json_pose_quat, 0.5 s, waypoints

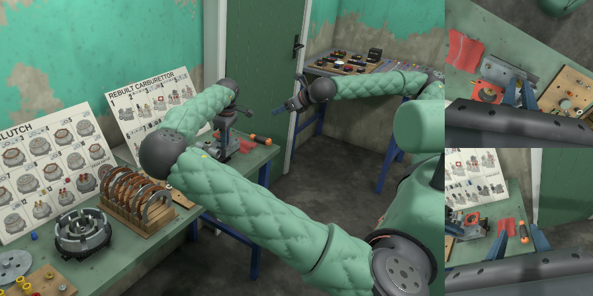R 666 -342 1016, 79 -1 -62, -1 -100 0, 48. L 753 -109 938, 0 0 -100, -24 97 0, 13. Base. Camera 49 835 1626, 52 -68 -52, -79 -61 2
{"right": {"position": [0.666, -0.342, 1.016], "rotation": [0.001, 0.899, -0.005, 0.438], "gripper": 0.048}, "left": {"position": [0.753, -0.109, 0.938], "rotation": [0.001, 0.119, -0.993, -0.002], "gripper": 0.013}, "base": [0.000, 0.000, 0.000]}

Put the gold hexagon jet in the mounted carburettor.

{"left": {"position": [0.752, -0.109, 0.937], "rotation": [0.000, -0.360, -0.933, -0.001], "gripper": 0.000}}
